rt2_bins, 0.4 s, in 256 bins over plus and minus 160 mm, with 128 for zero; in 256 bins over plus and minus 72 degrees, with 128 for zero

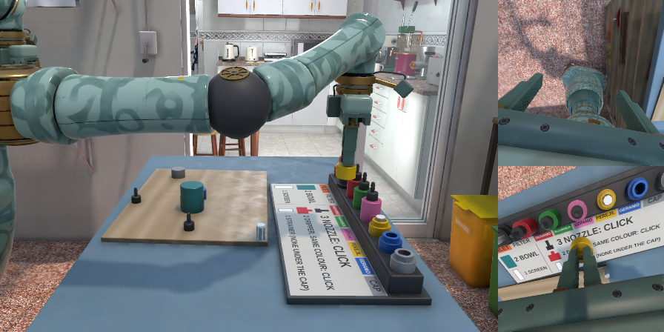R 404 -677 167, 1 1 -100, -97 -25 -1, 8. L 440 130 231, 0 0 -100, 0 -100 0, 110. Base. Camera -382 -745 384, 91 30 -30, 32 -95 1

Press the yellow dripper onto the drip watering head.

0 97 80 113 128 128 128 255 128 128 128 128 128 128 0 128 128 128
